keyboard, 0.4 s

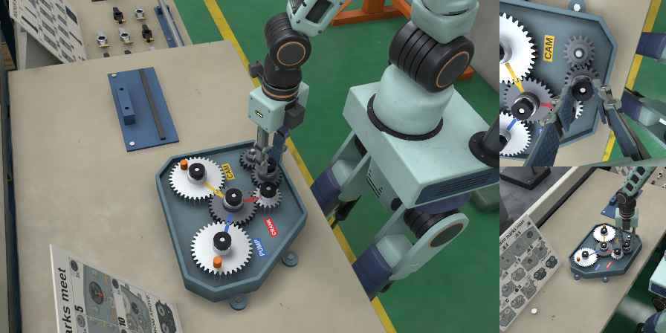R 90 726 652, 0 100 1, 71 0 70, 31. Base. Camera 828, 5 75 65, 100 -7 0

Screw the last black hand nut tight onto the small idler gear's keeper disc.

> z15
